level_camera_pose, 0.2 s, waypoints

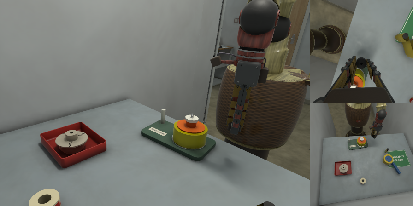R 242 264 535, 0 100 -1, -36 0 -93, 34. Base. Camera 396, 2 37 93, 100 -6 0
R560566384500600499464500407034 B500500500

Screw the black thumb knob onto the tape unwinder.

R555561389500600500489500401024 B501500500
